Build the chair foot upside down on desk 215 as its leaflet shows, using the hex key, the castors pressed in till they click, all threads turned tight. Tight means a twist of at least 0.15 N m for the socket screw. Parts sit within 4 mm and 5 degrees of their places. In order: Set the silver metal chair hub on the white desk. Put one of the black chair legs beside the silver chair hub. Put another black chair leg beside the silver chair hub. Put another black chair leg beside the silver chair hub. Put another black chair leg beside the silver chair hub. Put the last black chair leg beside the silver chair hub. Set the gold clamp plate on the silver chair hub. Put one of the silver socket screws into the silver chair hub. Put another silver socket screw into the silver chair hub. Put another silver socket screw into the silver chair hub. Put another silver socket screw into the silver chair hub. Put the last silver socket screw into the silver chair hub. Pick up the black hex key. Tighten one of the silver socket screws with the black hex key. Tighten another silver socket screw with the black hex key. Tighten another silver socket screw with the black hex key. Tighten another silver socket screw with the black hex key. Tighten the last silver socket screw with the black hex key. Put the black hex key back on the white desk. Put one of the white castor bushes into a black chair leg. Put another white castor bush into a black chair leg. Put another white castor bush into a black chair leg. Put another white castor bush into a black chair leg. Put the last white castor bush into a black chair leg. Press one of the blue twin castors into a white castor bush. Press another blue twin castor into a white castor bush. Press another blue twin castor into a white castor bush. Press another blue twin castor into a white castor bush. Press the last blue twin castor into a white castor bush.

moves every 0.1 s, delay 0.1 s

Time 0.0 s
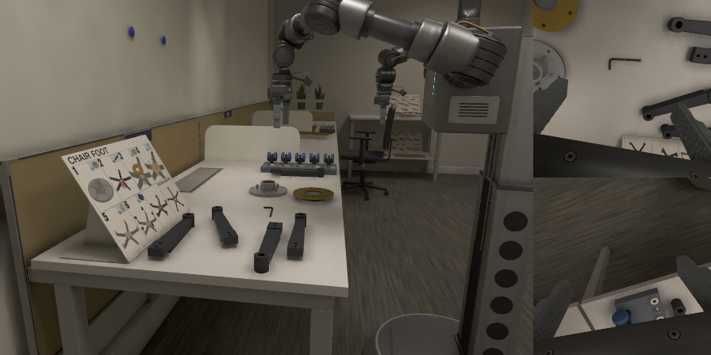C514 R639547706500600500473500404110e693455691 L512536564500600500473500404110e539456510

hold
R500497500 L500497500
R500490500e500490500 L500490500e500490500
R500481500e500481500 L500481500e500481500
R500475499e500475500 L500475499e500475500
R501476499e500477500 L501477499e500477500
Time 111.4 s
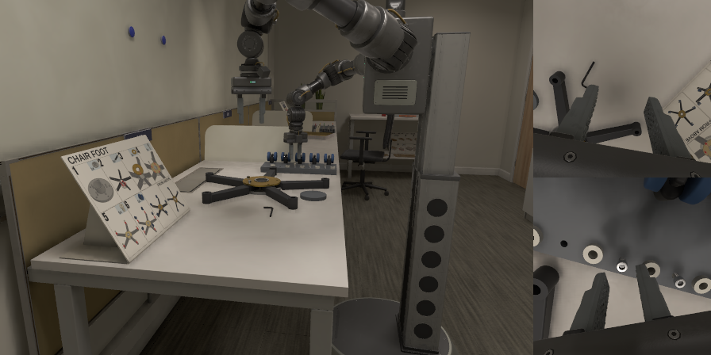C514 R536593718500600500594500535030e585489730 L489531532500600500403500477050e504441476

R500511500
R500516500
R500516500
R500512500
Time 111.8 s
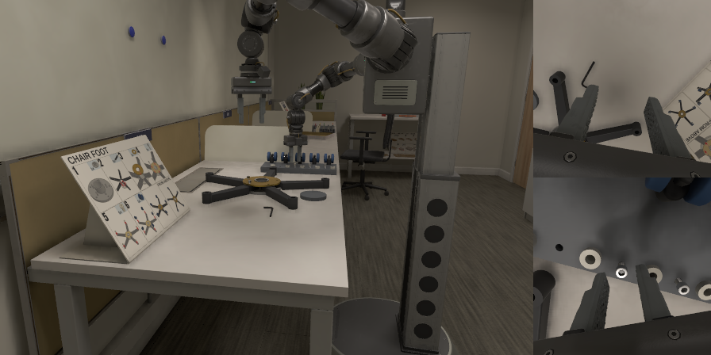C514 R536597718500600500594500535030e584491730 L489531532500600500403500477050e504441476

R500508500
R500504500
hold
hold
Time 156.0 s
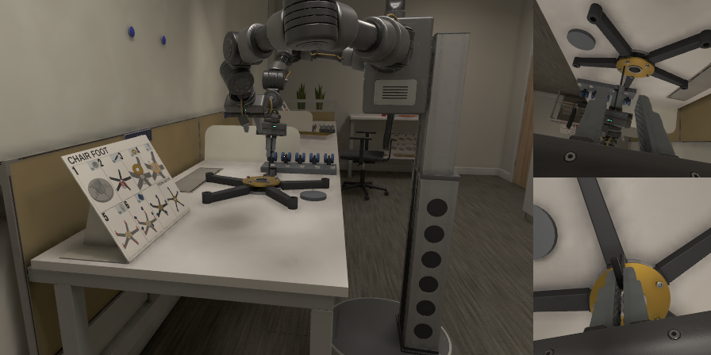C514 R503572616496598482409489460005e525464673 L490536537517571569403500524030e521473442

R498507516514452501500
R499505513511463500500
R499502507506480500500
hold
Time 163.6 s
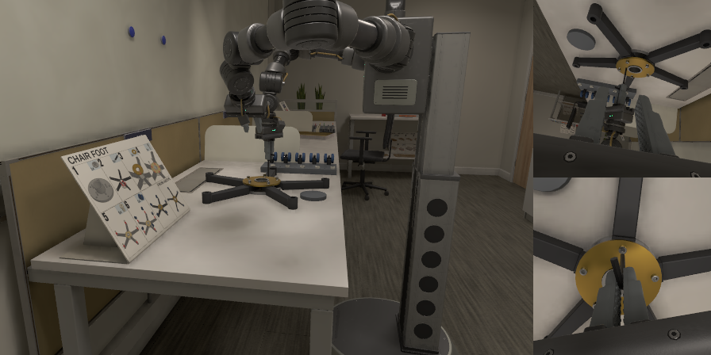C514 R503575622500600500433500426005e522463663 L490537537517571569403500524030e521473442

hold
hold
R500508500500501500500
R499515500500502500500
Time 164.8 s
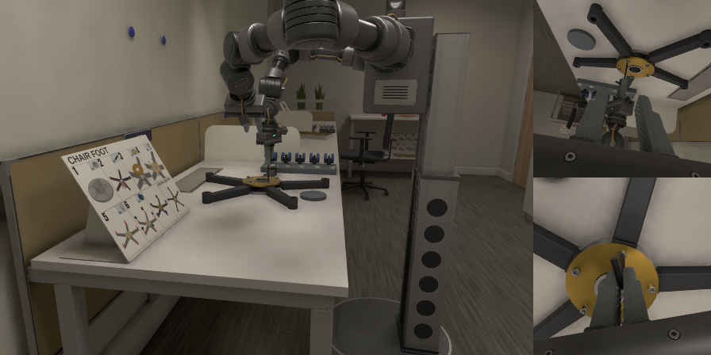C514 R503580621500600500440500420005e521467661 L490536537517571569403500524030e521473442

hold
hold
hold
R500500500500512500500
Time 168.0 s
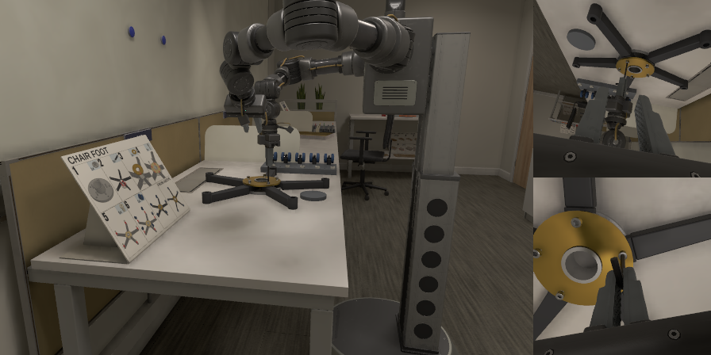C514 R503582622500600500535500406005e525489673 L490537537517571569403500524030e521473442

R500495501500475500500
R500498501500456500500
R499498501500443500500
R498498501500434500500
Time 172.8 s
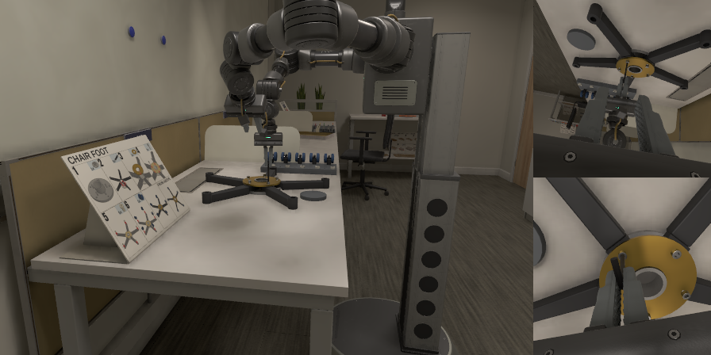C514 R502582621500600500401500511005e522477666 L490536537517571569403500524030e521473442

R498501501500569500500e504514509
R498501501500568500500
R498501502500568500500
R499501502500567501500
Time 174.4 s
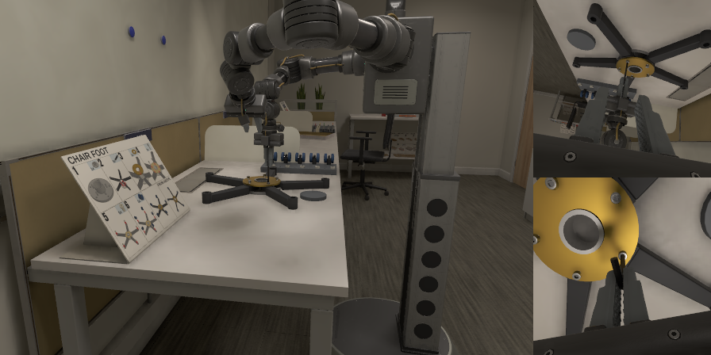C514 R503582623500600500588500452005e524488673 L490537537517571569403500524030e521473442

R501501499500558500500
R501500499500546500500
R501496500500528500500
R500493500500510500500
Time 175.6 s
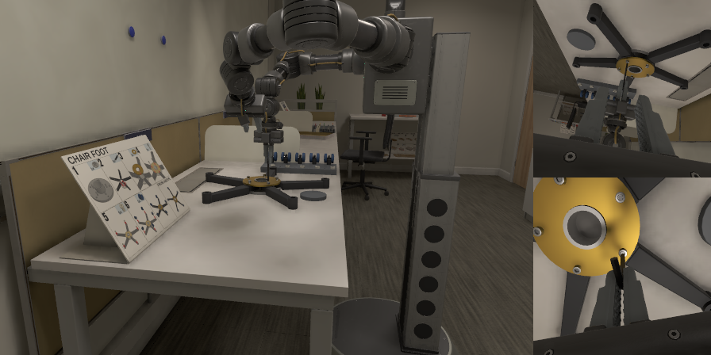C514 R502579623500600500598500479005e524482672 L490536537517571569403500524030e521473442

R498498500500432500500
R498498499500432500500e497482493
R499498499500432500500
R499497498500433500500
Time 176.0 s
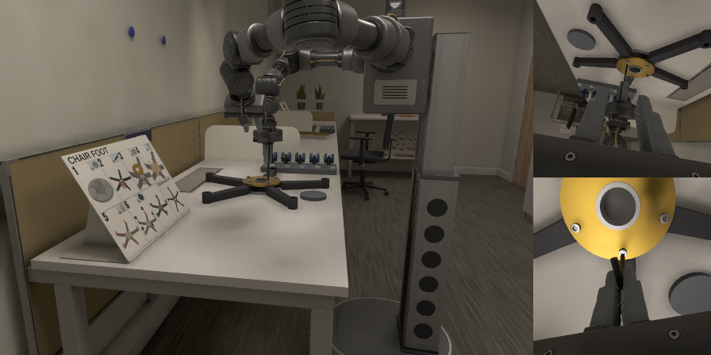C514 R501579623500600500578500562005e523477670 L490536537517571569403500524030e521473442

R500498498500433500500
R499497498500432500500
R500498498500432500500e498483487
R500498498500433500500e499489492
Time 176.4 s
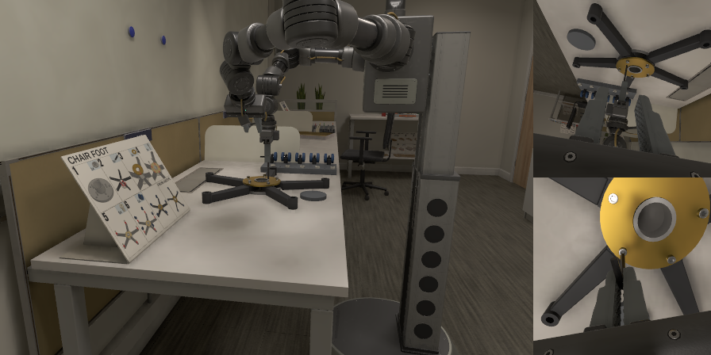C514 R501578622500600500502500600005e522471667 L490537537517571569403500524030e520472442

R501498498500433500500
R501497498500433500500e501498502
R501497499500432500500
R502498500500433500500e501500504
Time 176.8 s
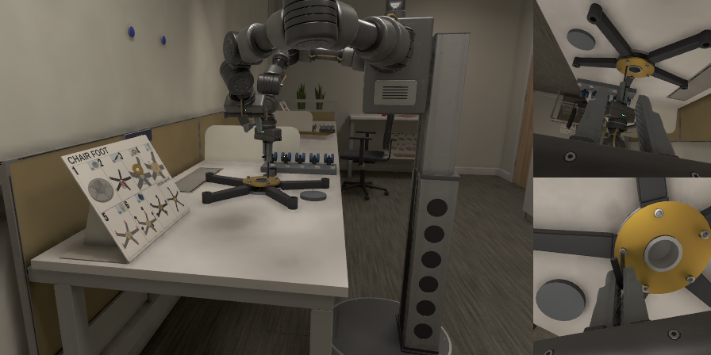C514 R501577621500600500425500566005e522467664 L490537537517571569403500524030e521473442

R502497500500433500500
R503498500500433500500e500500501
R502498500500433500500e500497499
R502498501500434500500
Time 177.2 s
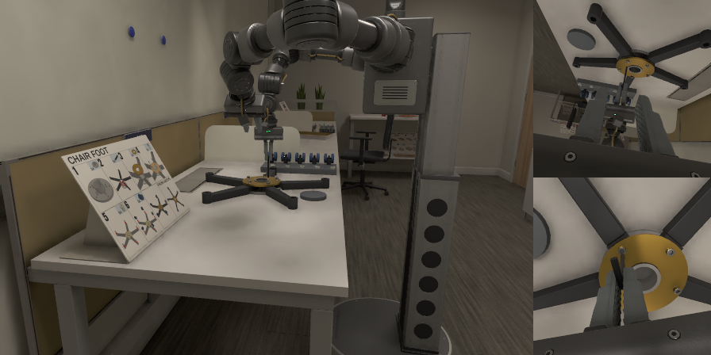C514 R502576621500600500401500484005e522466664 L490536537517571569403500524030e521473442

R502498502500442500500
R502498501500453500500
R501499500500472499500
hold
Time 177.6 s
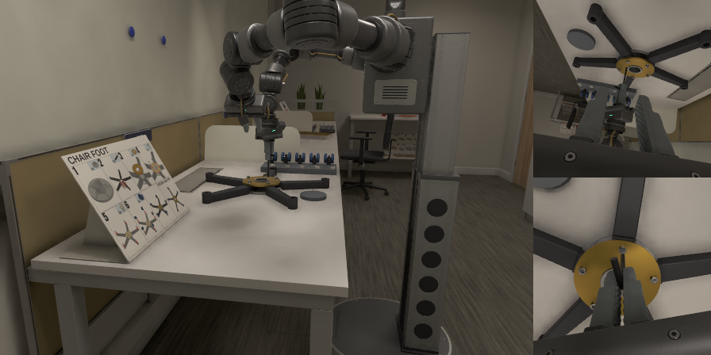C514 R503576622500600500435500424005e522464663 L490537537517571569403500524030e521473442

R500500501
hold
hold
hold
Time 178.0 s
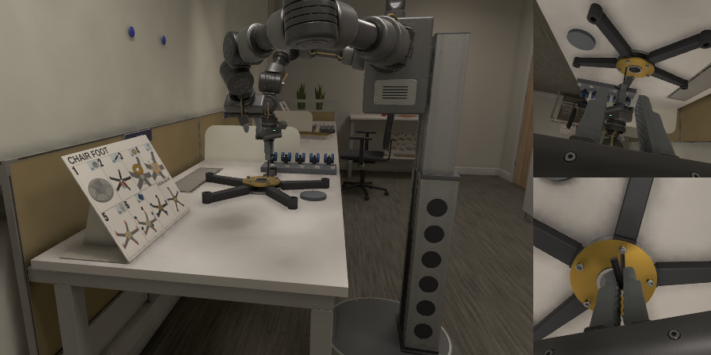C514 R503576622501600500439500421005e522463662 L490537537517571569403500524030e521473442

R501508500
R500515500
R500516500500501500500
R499509500
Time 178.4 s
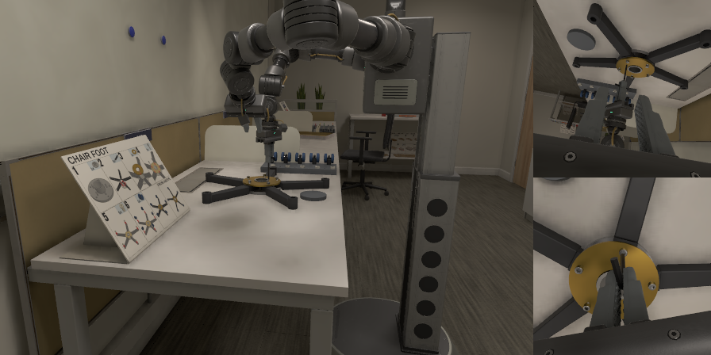C514 R503579622501600500439500421005e522465662 L490536537517571569403500524030e521473442

R500504500
R501502500
R501504500
R500505500
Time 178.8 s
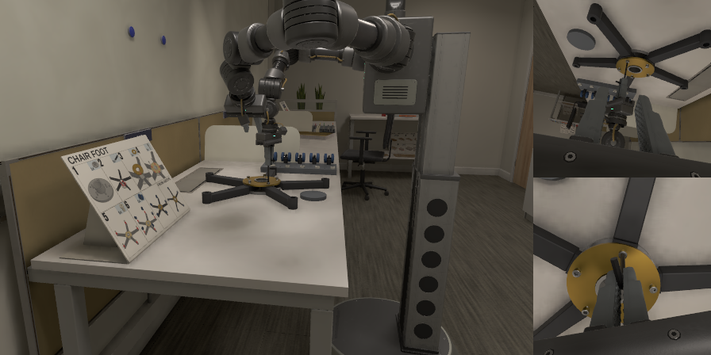C514 R503581622501600500438500421005e521467662 L490536537517571569403500524030e521473442

hold
R500502500
hold
hold
R500501500500512500500
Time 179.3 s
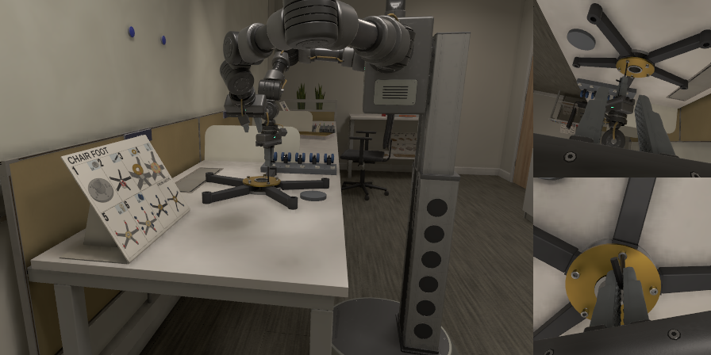C514 R503582622501600500438500421005e521469661 L490536537517571569403500524030e521473442

R500501499500526500500e501512509
R499501499500544500500e502520515
R499501499500556500500
R498501500499564500500
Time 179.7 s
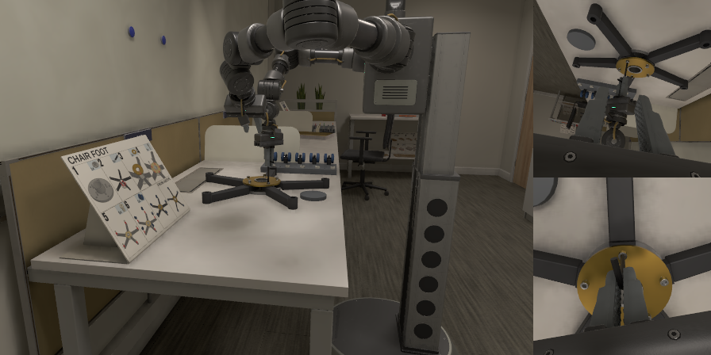C514 R503582621500600500413501450005e521472664 L490537537517571569403500524030e521473442

R498501500499567501500
R498501500500568501500
R498501501500568500500
R498501501500568500500
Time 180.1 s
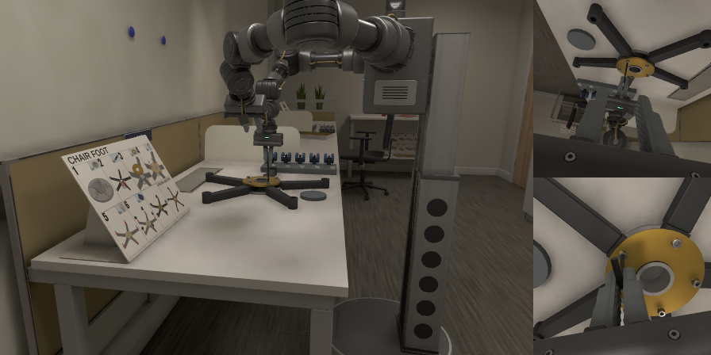C514 R502582621500600500406500533005e522479668 L490536537517571569403500524030e521473442

R498501502499567501500
R499501502500566501500e502510505
R499501502500567501500
R499501502500567500500e501508502
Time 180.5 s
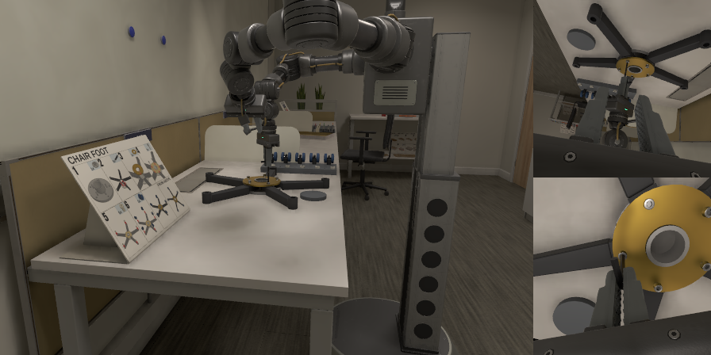C514 R501582622500600500464500593005e523485671 L490536537517571569403500524030e521473442

R499501503500567500500
R500501503500567500500e503509505
R501501503500566501500e502505504
R501501502500567501500e500500500
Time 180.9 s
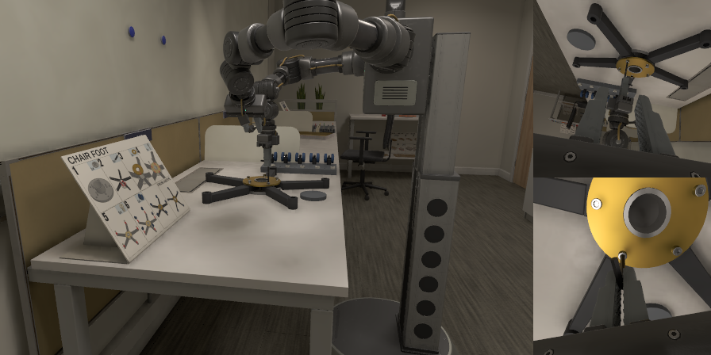C514 R501582623500600500549500587005e524488672 L490536537517571569403500524030e521473442

R501501502500566500500
R501501502500567500500e500499500
R502501501500565500500
R502501501501558500500e499497498
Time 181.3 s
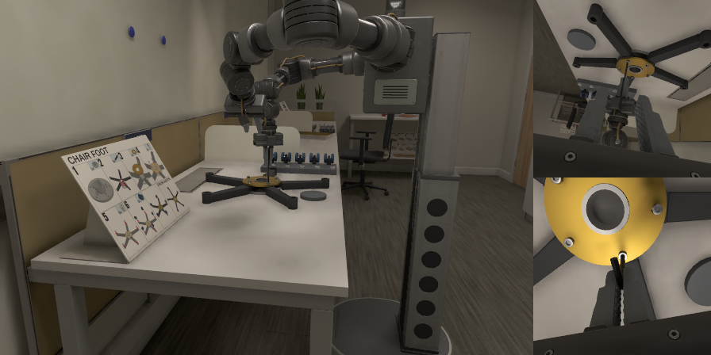C514 R502582623500600500598500521005e525489673 L490536537517571569403500524030e521473442

R501501501500547500500e499496499
R501501501500529500500
hold
R500501501
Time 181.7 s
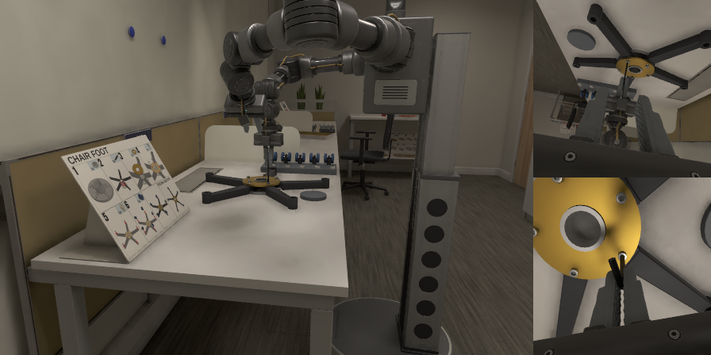C514 R502582623501600500595500469006e524487673 L490537537517571569403500524030e521473442

hold
hold
R500501501500493501500
R499500501500485501500
R500497501500486501500
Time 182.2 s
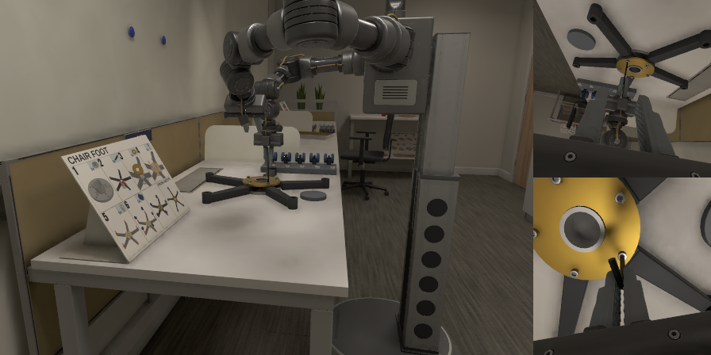C514 R502582623501600500596500471005e524487673 L490536537517571569403500524030e521473442

R500492501500491500500
R501490502500492500500
R501491503501485500500
R503493504500472500500
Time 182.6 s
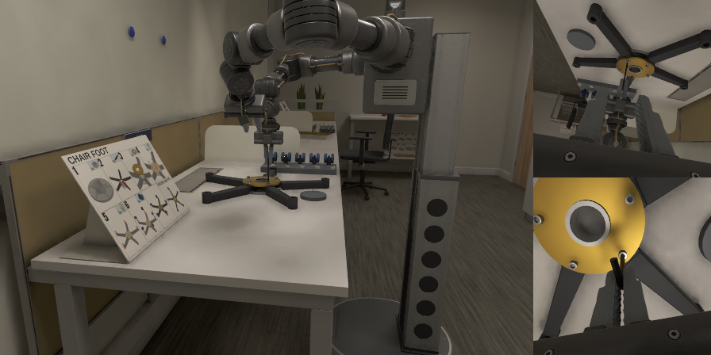C514 R502580623500600500599500485005e524485673 L490537537517571569403500524030e521473442

R504494506500460500500e500485503
R505495507500453500500e501484504
R505495508500450500500e501484505
R505496508500451499500e501487505
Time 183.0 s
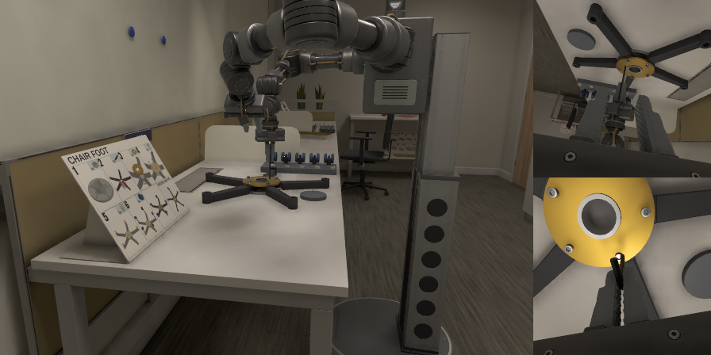C514 R504578625500600500595500530005e525480674 L490536537517571569403500524030e521473442

R504497508500451500500e502488505
R505497507500450500500e502487504
R505498507500450500500e502489504
R505497507500451499500e502488504
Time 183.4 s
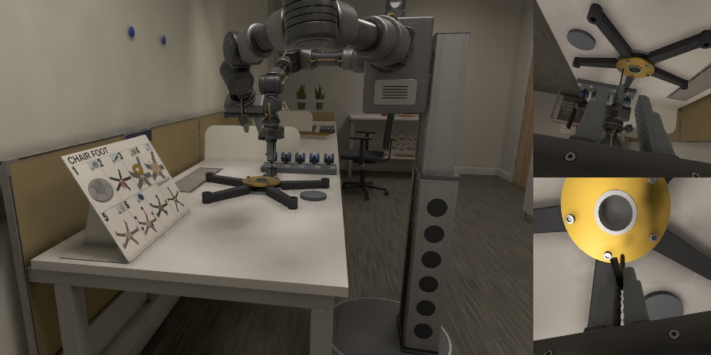C514 R505577628500600500558500582005e525475676 L490537537517571569403500524030e521473442

R505497508500451500500e502487503
R505498508500451500500
R504498508500450500500
R505499508500450500500
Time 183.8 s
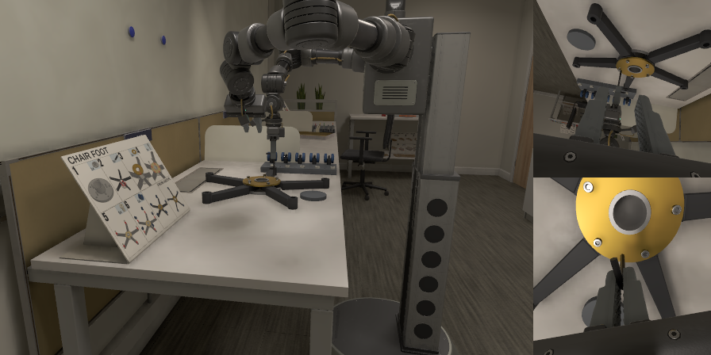C514 R507576631500600500497500600005e526471677 L490536537517571569403500524030e521473442

R505498507500451500500
R505498508500451500500e504498509
R505498508500451500500
R505499508500451500500e504500509
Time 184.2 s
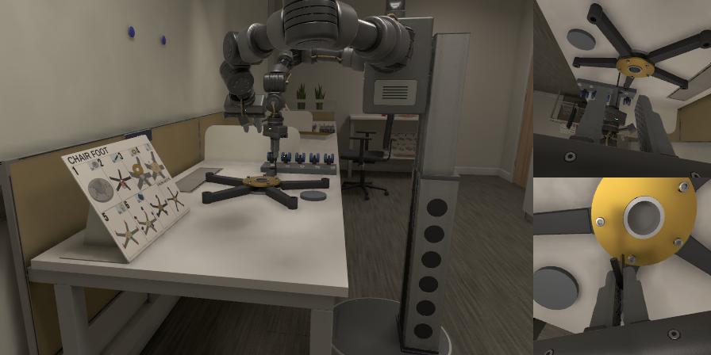C514 R509575634500600500437500578005e527468679 L490536537517571569403500524030e521473442

R504498508500451500500e505501511
R505498507500450500500
R505499507500453500500
R503499505500468500500
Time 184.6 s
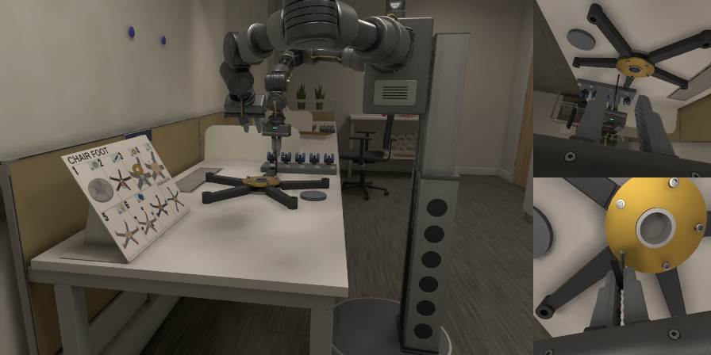C514 R511575637500600500403500524005e529468683 L490537537517571569403500524030e521473442

hold
hold
hold
R501509501
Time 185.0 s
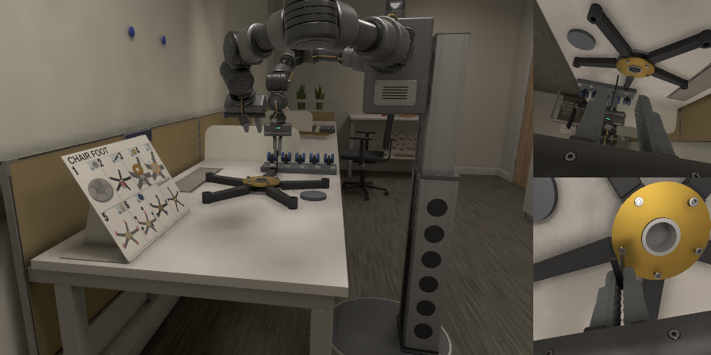C514 R511575638500600500400500496005e529467683 L490536537517571569403500524030e521473442

R501516501500501500500e499516502
R501517501e500520505
R500510501e501518504
R500505500
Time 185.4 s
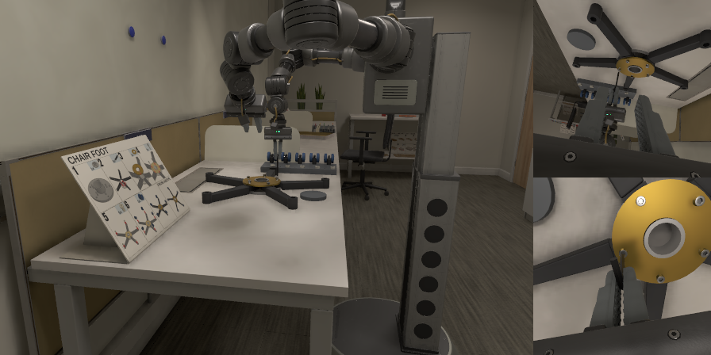C514 R512579638500600500400500497005e529472684 L490536537517571569403500524030e521473442

R501503500
R500503499
R500505499
hold
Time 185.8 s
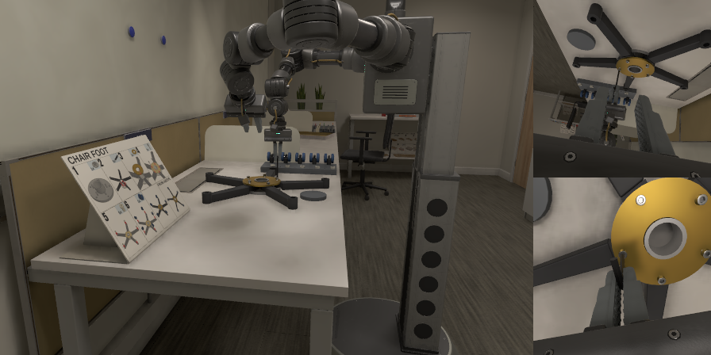C514 R512580638500600500400500497005e529474685 L490536537517571569403500524030e521473442

R500505500
hold
hold
R500502500500500500500
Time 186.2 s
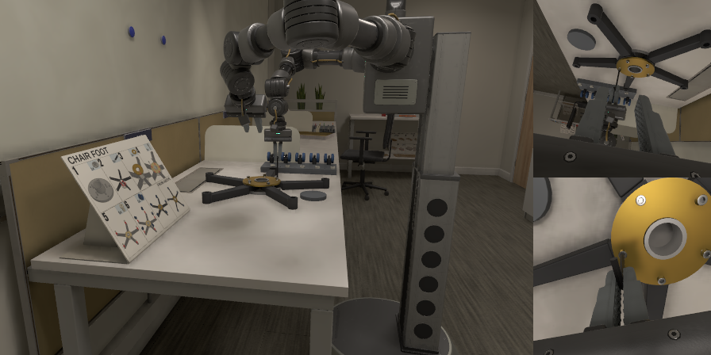C514 R512580638500600500400500497005e529475684 L491536537517571569403500524030e521473442

R499498500
hold
hold
R501500500
R501501500
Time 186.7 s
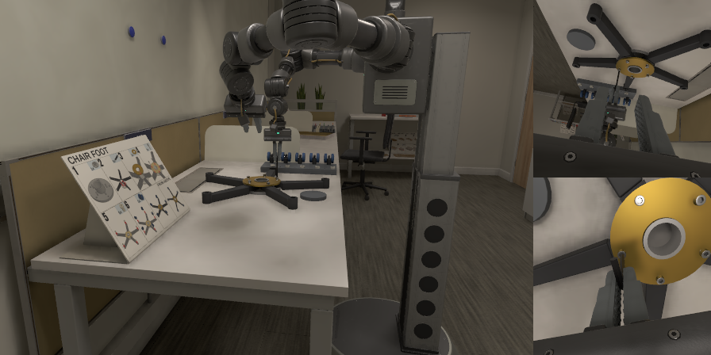C514 R511580638500600500400500497005e529474684 L490537537517571569403500524030e521473442

R501504500
R500505500
hold
R500505500500500500500
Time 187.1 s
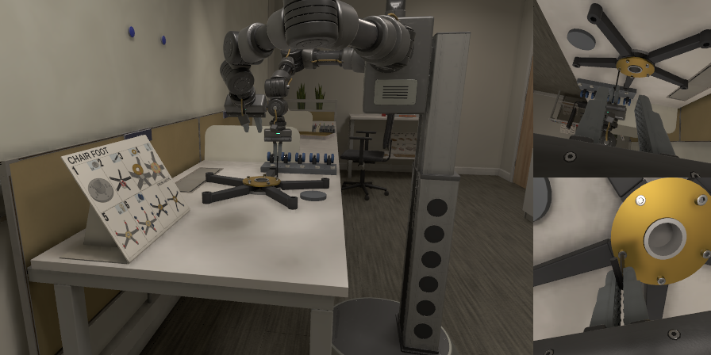C514 R512580638500600500400500497005e529475684 L490536537517571569403500524030e521473442

hold
hold
R500501500
R500498501
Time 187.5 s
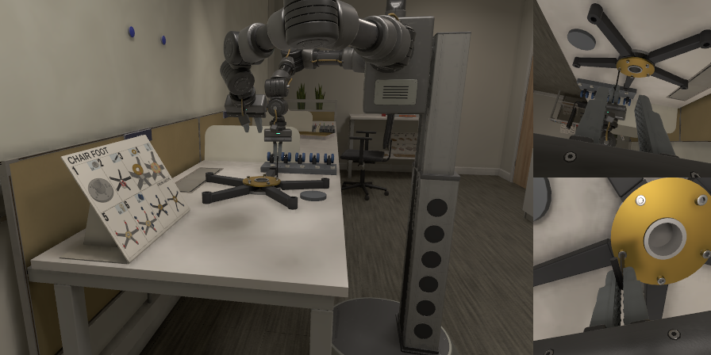C514 R512580638500600501400500497005e529475684 L491536537517571569403500524030e521473442

hold
R500499500500500500500
hold
R500501499
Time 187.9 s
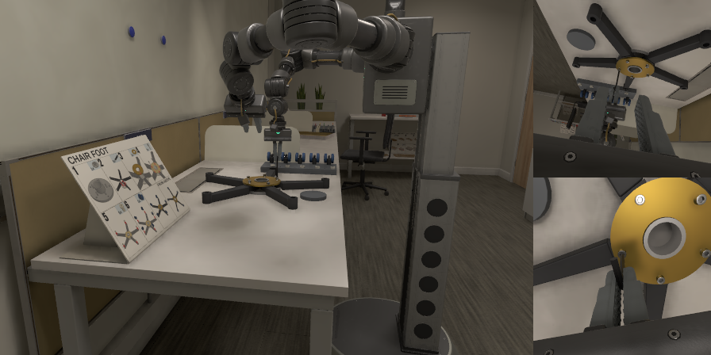C514 R511580638500600500400500497005e529474684 L490537537517571569403500524030e521473442

R500503500
R500505501
R500504501
R500502501
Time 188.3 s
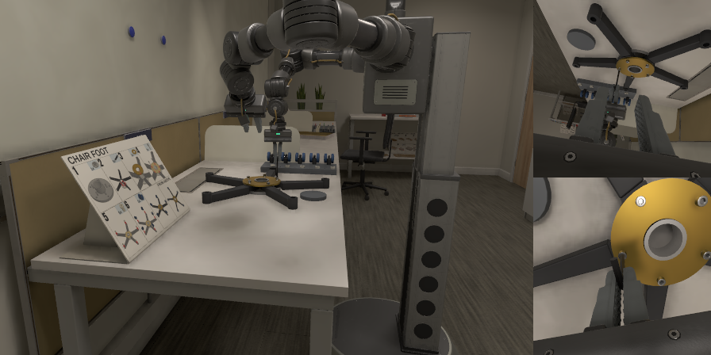C514 R512581638500600500400500497005e529475684 L490536537517571569403500524030e521473442

hold
hold
R500500501501511500500
R499500501501524500500
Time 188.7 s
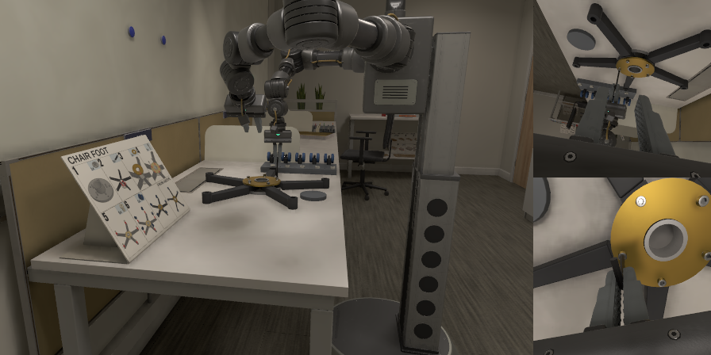C514 R511581638500600500400500498005e529476684 L490536537517571569403500524030e521473442

R499500501500542500500
R499501502500554500500
R499501502500560500500e501509504
R499501502501561500500
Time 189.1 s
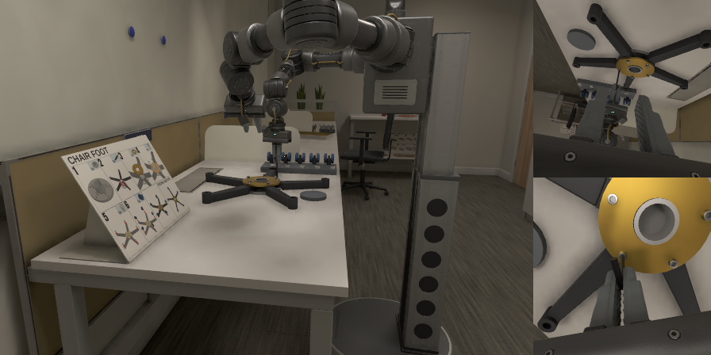C514 R511581638500600500414500552005e530478685 L490537537517571569403500524030e521473442

R499501502501562500500
R500500502501563500500
R500500503500563500500
R500501503500562500500
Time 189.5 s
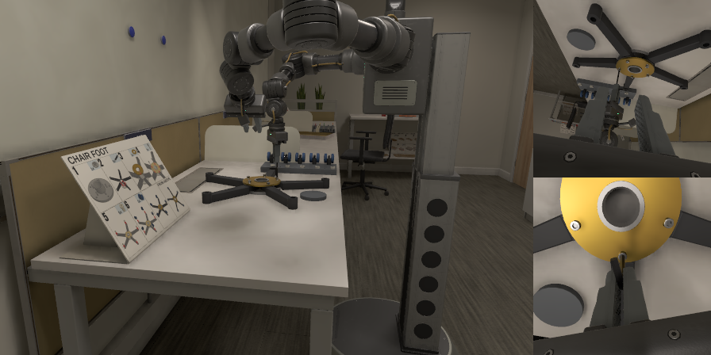C514 R510581639500600501478499598005e531482687 L490537537517571569403500524030e521473442

R501501502500563500500e503509504
R501501502500562500500
R502501502500563500500
R502501501500562500500
